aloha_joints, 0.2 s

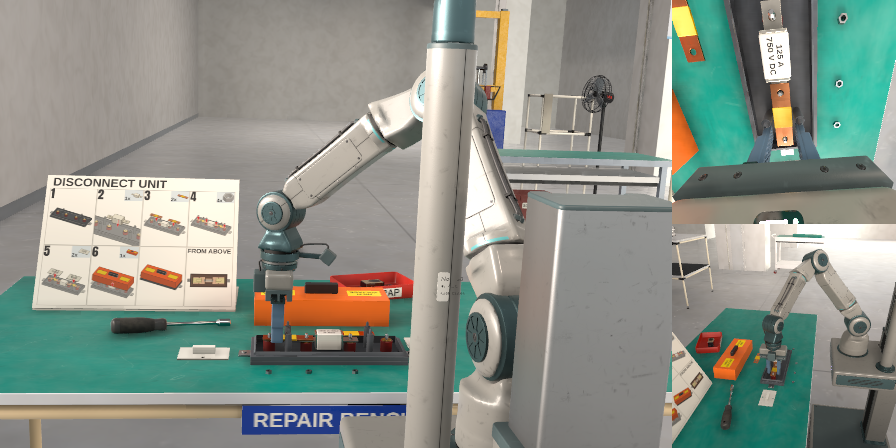R joints -7 34 41 107 -28 49 -26, 439 304 893, -1 1 -100, -100 3 1, 31. Torso joints 468. Base. Camera -860 358 1339, 98 -12 -18, -11 -99 4
[-0.120, 0.596, 0.721, 1.869, -0.488, 0.862, -0.460, 0.28, 0.468, 0.000, 0.000, 0.000]

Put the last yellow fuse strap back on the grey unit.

[-0.119, 0.594, 0.723, 1.867, -0.486, 0.865, -0.462, 0.35, 0.468, 0.000, 0.000, 0.000]
